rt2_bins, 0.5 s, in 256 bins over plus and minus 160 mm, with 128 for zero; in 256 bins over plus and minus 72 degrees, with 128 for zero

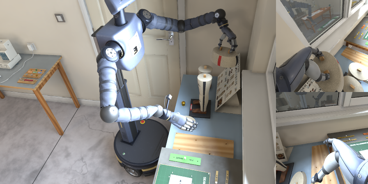R 500 -170 292, 17 62 -76, 97 -26 0, 96, tips 15 -23 117, 21 117 118, 4 117 119, -13 117 115, -28 114 95. L 610 308 513, -10 -33 -94, -96 28 0, 65, tips 15 -6 124, 23 -86 125, 6 -86 126, -10 -43 56, -22 -42 51. Base. Camera 831 -1106 1477, -42 61 -68, 88 44 -15

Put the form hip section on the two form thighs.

0 128 128 128 128 128 128 0 128 128 128 128 128 128 128 128 128 128 128 128 128 128 128 87 88 120 128 128 65 123 129 116 124 127 134 127 128 134 126 128 128 128 128 128 128 128 128 128
